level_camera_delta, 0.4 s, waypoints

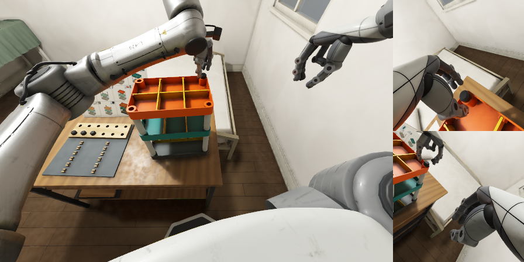R 290 207 339, -1 100 1, -28 -1 96, 19, tips 16 33 134, 26 68 135, 6 68 136, -10 43 71. L 24 275 507, 0 100 2, -38 2 -92, 44, tips 14 -21 134, 26 -81 135, 7 -81 135, -11 -43 71. Base. Head -17 52. Camera 627, 0 79 62, 100 0 0

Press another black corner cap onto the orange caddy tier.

R500500500500500500500t500501500r500500500 L353489488499498500501t500500500i500500500m500500500r500500500 B500500500
